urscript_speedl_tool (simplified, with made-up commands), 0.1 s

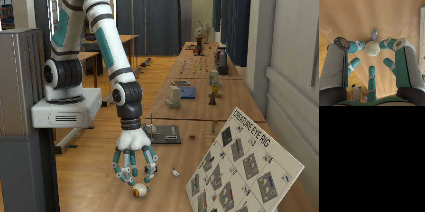R -68 487 976, 10 99 -12, 23 -14 -96, 59, tips 0 -38 147, 36 -11 147, 22 31 147, -22 30 146, -36 -12 147. Base. Camera 551, 0 26 96, 100 0 0

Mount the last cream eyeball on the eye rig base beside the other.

speedl(in_tool([0.011, 0.007, 0.073, 0.37, -0.23, 0.00]), a=5)
rq_move(159)
set_thumb([0.000, 0.000, 0.000])
set_index([0.000, 0.000, 0.000])
set_middle([0.000, 0.000, 0.000])
set_ring([0.000, 0.000, 0.000])
set_little([0.000, 0.000, 0.000])
set_base([0.000, 0.000, 0.00])
